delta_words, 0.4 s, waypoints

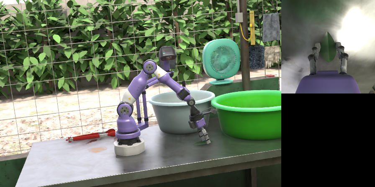R 260 557 1699, 28 96 8, 28 0 -96, 46. Camera 575, -2 17 98, 100 9 0

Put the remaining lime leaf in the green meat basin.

R right 15 up 150 away 13 ccw 1 tipright 1 close 1
